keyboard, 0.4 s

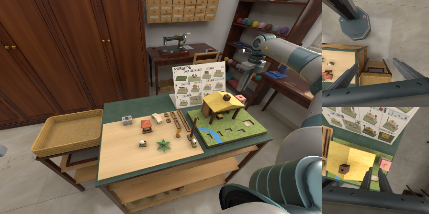R 488 432 656, 0 100 0, 91 0 41, 22. L -468 297 135, 0 100 0, -89 0 -45, 128. Base. Head -27 41. Camera 1447, 0 66 75, 100 0 0

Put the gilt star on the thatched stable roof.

R> a75 r25 s39 q16
